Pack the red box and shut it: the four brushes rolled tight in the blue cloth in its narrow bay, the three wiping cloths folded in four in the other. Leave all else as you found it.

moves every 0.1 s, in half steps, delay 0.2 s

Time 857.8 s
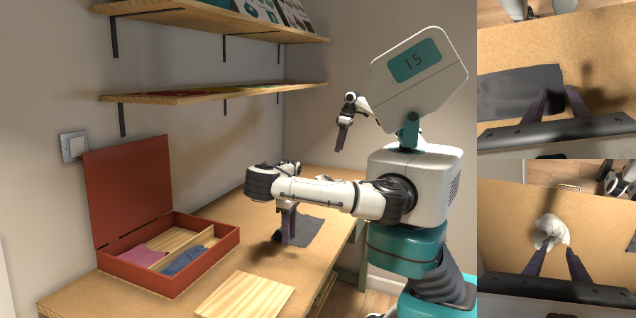C515 R625598667485598509450500414050e684567616 L544649529502600503451504413050e514571459

L500508500
L502506501
L502506501
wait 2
L502506501500500500496
L502506504
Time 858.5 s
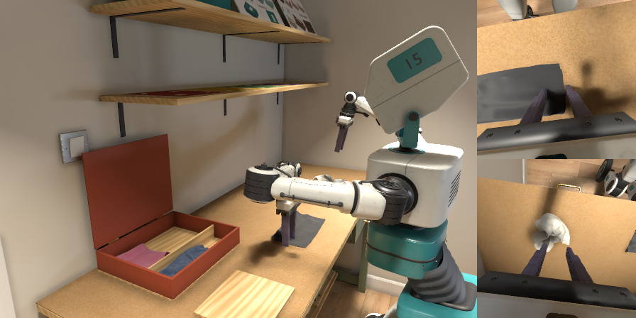C515 R625598667485598509450500414050e684567616 L544650529501600503451503413050e514572459

L503506507501500498500
L503506507
L505506508
L503506507501500498496
L503506507
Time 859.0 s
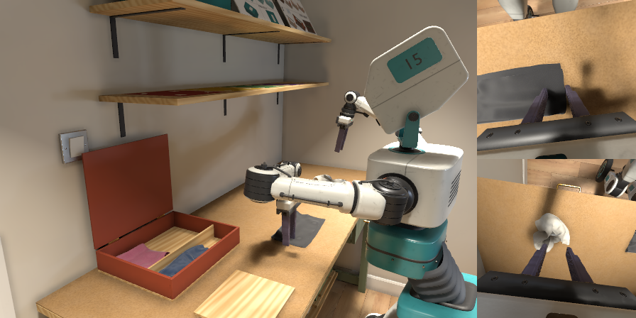C515 R625598667485598509450500414050e684567616 L544650530502600503451503413046e514572460

L504506505503500499496
L505506508
L505506508501500498496
L505506508502500497500
L505504508504500498496
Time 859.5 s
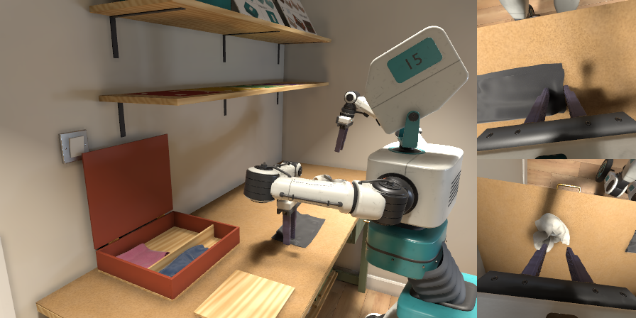C515 R625598667485598509450500414050e684567616 L545650531502600504451504413034e514572460

L505506508
L506506509504502498496
L505504510505500496500
L505504510505500496496
L505504510
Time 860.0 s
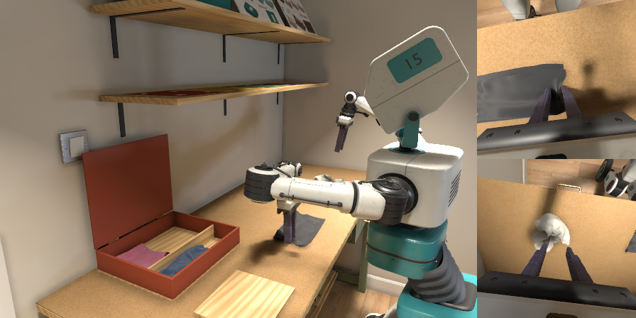C515 R625598667485598509450500414050e684567616 L545650532503600505451506413028e514572461

L506506509504500498496
L506504509
L506504509504500498496
hold
L504504505501500498496
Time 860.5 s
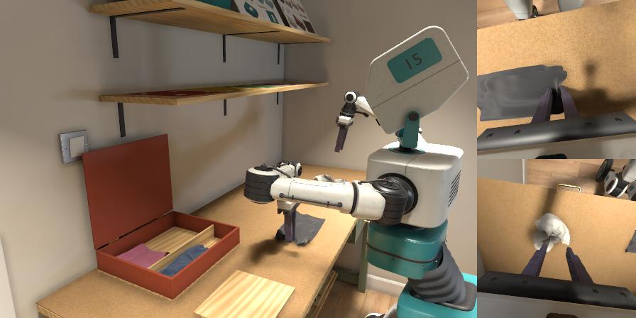C515 R625598667485598509450500414050e684567616 L546650534504600507451508413019e514573461

L502504504501500498500
L501504503501500498496
hold
L500506500501500498497
hold
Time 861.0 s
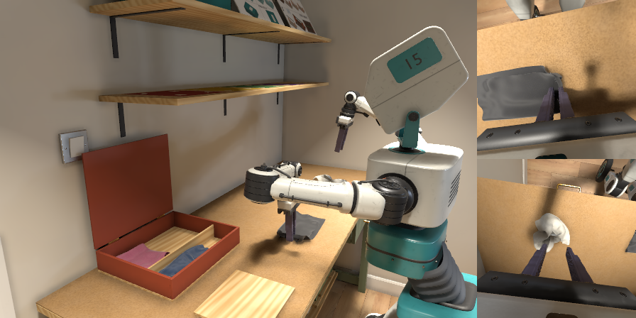C515 R625598667485598509450500414050e684567616 L546650534504600508451509413012e514573461

L500506500500500500497
hold
L499506497499500502497
hold
L499504497
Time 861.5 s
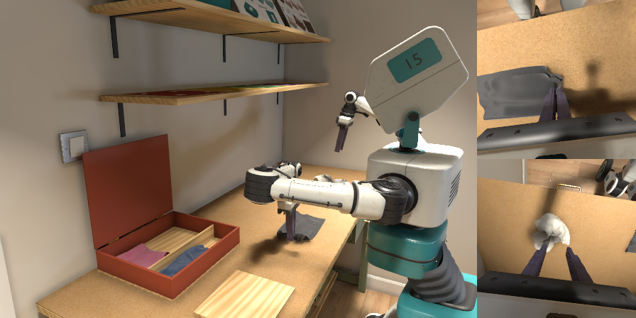C515 R625598667485598509450500414050e684567616 L547650535505600509451510413003e514573461

L499506497498500499500
hold
L499506497498500499505
hold
hold
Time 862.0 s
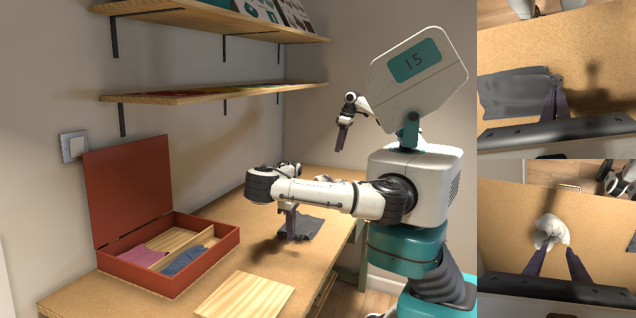C515 R625598667485598509450500414050e684567616 L547650535505600509451510413003e514573460

L499506497499500502500
hold
hold
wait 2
L500496500
L498492499
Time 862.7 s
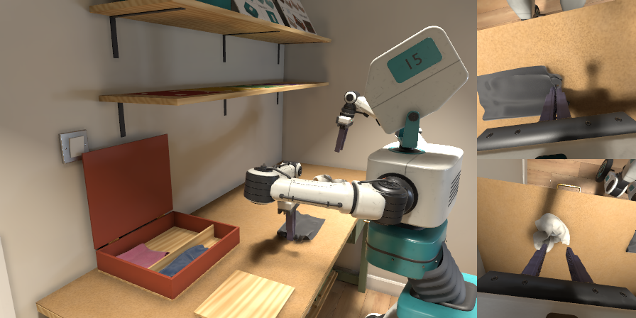C515 R625598667485598509450500414050e684567616 L547650535505600509451510413003e514573460

L500484500497500501500
L502476501
L503472507
L504474509
L505476510497498501500
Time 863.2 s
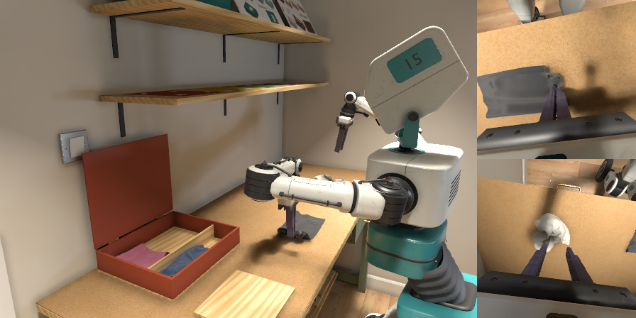C515 R625598667485598509450500414050e684567616 L547646535504600507451508413003e514572461

L505476510
L507476511499500502500
L507476511
L509478513
L508480514497500501500
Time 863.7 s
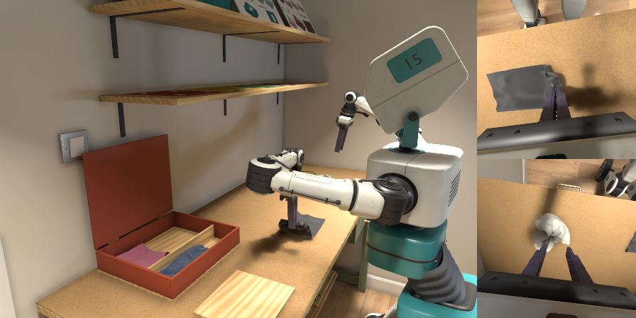C515 R625598667485598509450500414050e684567616 L548639538503600506452507413003e515568465

L508480517
L510482518
L512484519499500502500
L510484518
L510482518497500501500
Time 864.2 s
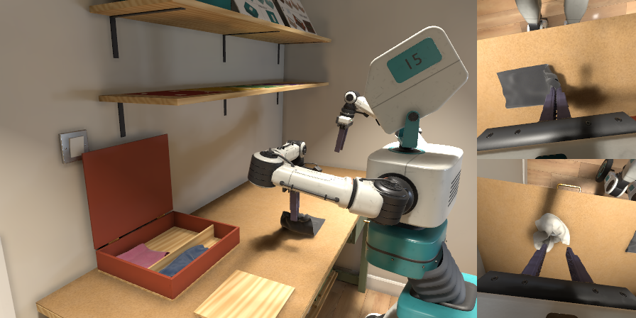C515 R625598667485598509450500414050e684567616 L551634542503600504451505413003e517565470

L510484518497500501500
L513488520e515484529
L512492522498500503500
L512494522
L514494523497500501500
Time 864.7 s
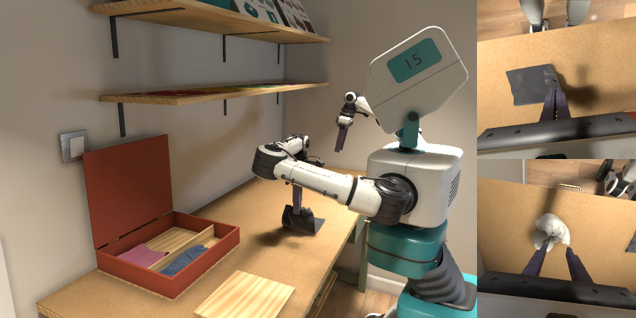C515 R625598667485598509450500414050e684567616 L554630547502600502451503413003e520562477

L514494523
L512494522499500502500
L510496518
L508496514499500502500
hold
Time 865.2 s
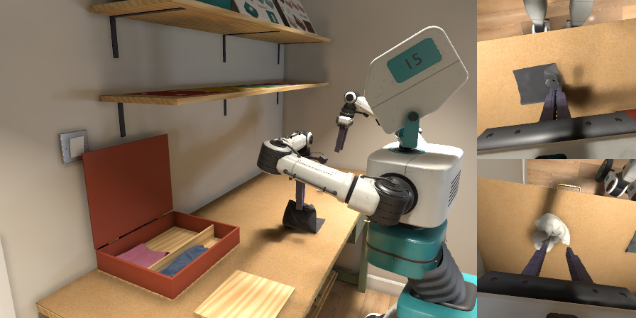C515 R625598667485598509450500414050e684567616 L557628553500600500452500413003e524561485

hold
hold
hold
L502502504
L505502510
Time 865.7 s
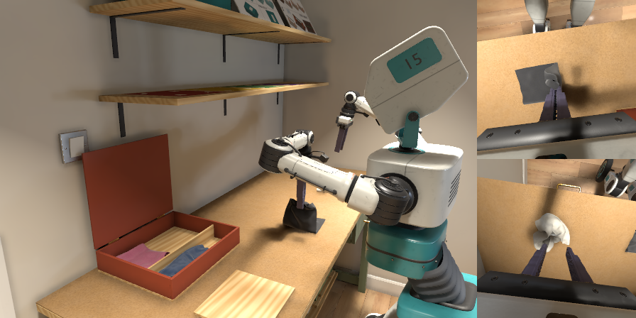C515 R625598667485598509450500414050e684567616 L558628555500600500452500413003e526560487

L508504517497502501500
L512504522
L514504523499500502500
L512504522499500502500
L512504522
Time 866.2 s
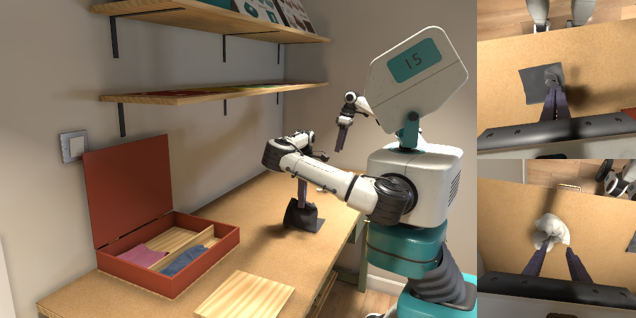C515 R625598667485598509450500414050e684567616 L560628559500600498451498413003e528561491

L512506522499500502500
L512508522499500502500
L510510521497500501500
L510512521
L512514519499500502500
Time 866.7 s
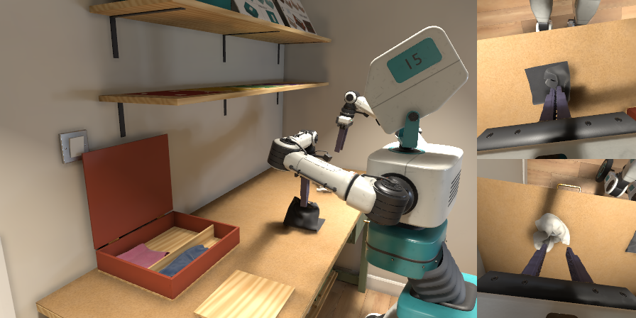C515 R625598667485598509450500414050e684567616 L564630565498600496451496413003e533562498

L512514519499500502500
L510512521499500502500
L510514521499500502500
L510516518499500502500
L508516517499500502500e520504520
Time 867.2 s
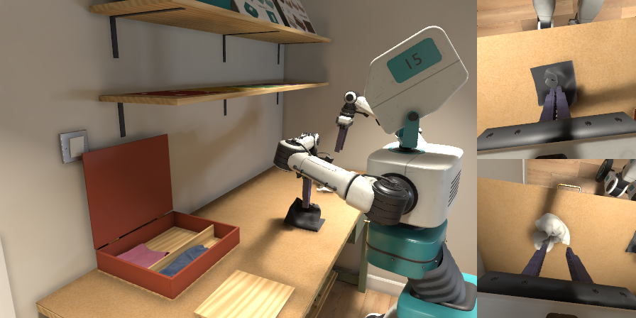C515 R625598667485598509450500414050e684567616 L567634570497600494451494413003e538564504

L509516515497500501500e522504521
L509514513
L505512508499500502500
L501506506
hold
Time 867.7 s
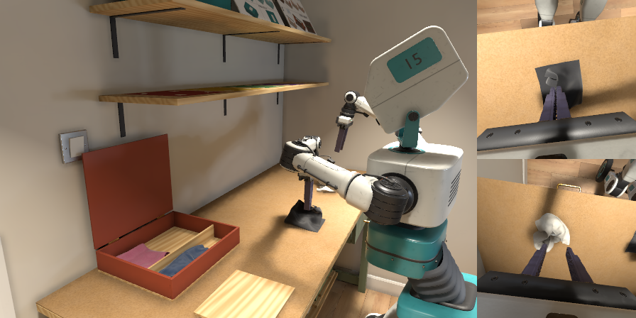C515 R625598667485598509450500414050e684567616 L569638574496600492451492413003e543566509

L500500500
hold
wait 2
L500504500
L498510499
L499516497
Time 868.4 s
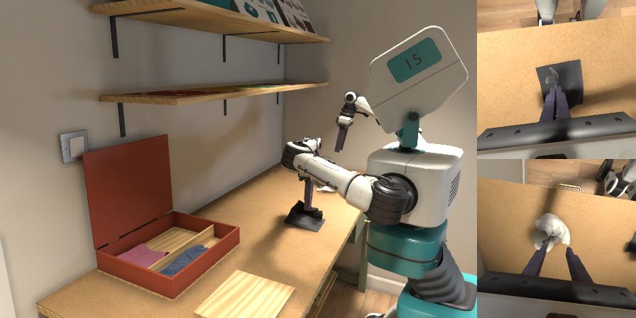C515 R625598667485598509450500414050e684567616 L569638575496600492451491413003e544567510

L499518497
L498520499
L498520499
L499516497
L499510497
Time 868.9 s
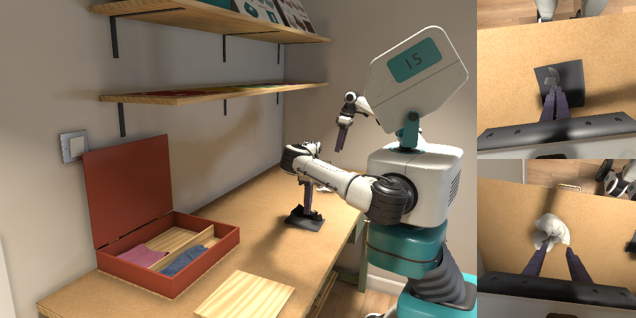C515 R625598667485598509450500414050e684567616 L569643574496600492451491413003e544569510

L500506500
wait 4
L500500500500500500510
L501498503500500500507
L502498504
L504500505501500498511
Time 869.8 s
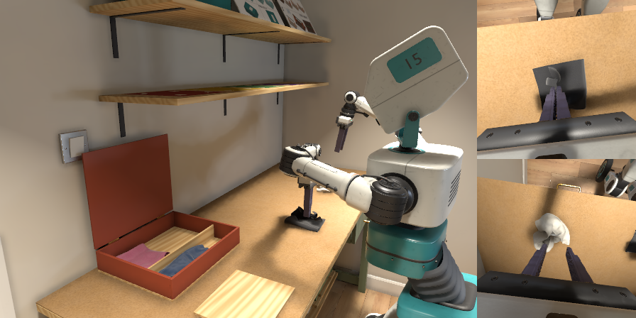C515 R625598667485598509450500414050e684567616 L569645574496600492451491413003e543570510

L502500504
L501498506502500501506
L503498507502500501500
L504498505501500498505
L502500504
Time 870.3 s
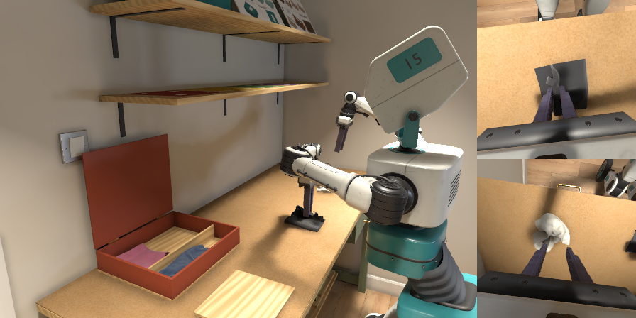C515 R624598667485598509450500414050e684567616 L569645575496600493451492413019e544570510

L502500504
L502500504
L502498504
hold
L500500500502500501503
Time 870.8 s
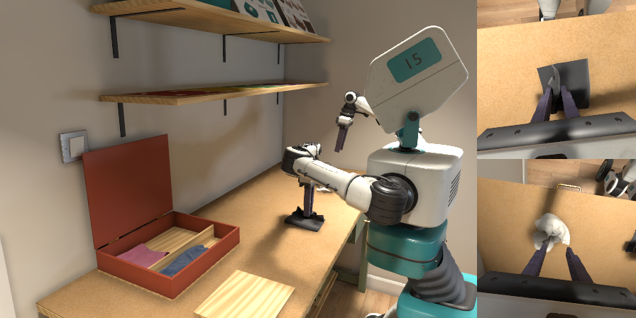C515 R625598667485598509450500414050e684567616 L570645576497600493451493413024e545571511

hold
hold
hold
L500500500500500500503
hold
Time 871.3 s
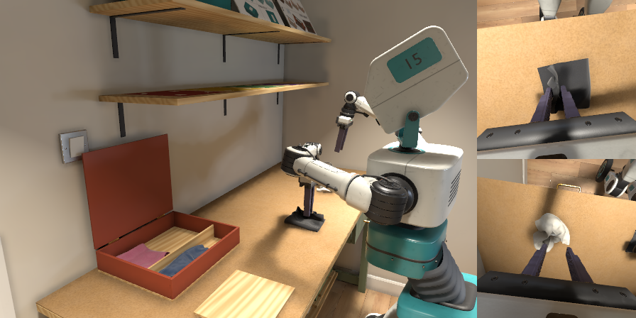C515 R625598667485598509450500414050e684567616 L570645576497600494451493413024e545570511

hold
L504498505501500498500
L507494511502500497505
L511490516505500496500
L512488519507498497500
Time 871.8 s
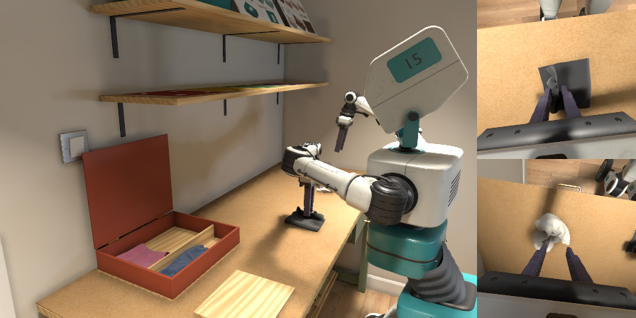C515 R625598667485598509450500414050e684567616 L571644577497600495451494413032e545571511

L508482517507500497500
L506478513508500495504
L505476510508500495500e494484491
L504476505507500497500
L500476500
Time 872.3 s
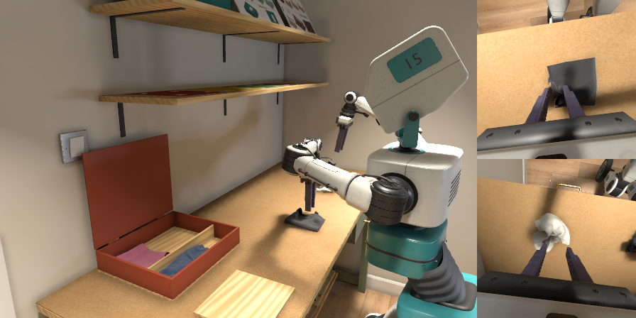C515 R625598667485598509450500414050e684567616 L573640581501600501451501413036e545570511

L496476495503500499504
L495476490501500498500
L493478489501500498500
L492484486
L488492481
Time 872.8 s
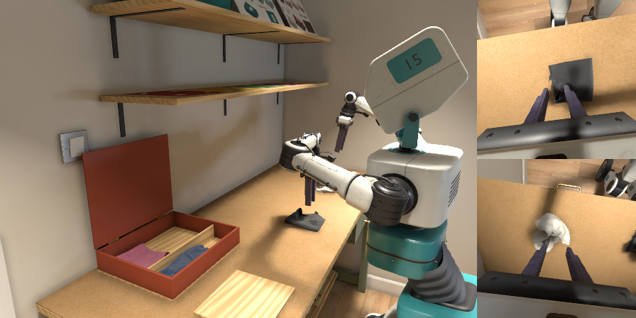C515 R625598667485598509450500414050e684567616 L573633580503600504451505413040e543566509

L488498478
L486500477
L486498477
L486498477
L486498477
